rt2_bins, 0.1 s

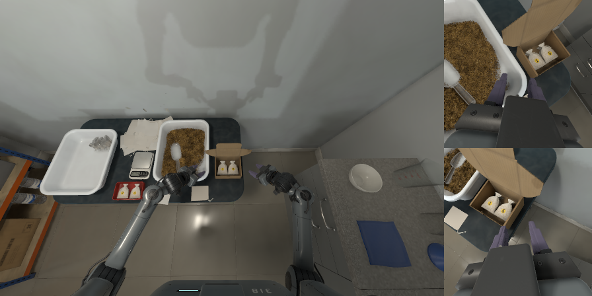R 442 -185 166, 49 42 -77, 65 -76 0, 46. L 439 125 166, 50 -41 -77, -63 -77 0, 46. Base. Head 0 66. Camera 219 -1 962, 41 0 -91, 0 -100 0

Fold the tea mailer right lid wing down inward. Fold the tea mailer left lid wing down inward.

0 128 128 128 128 128 128 130 128 128 128 128 128 128 130 128 124 128 128 128
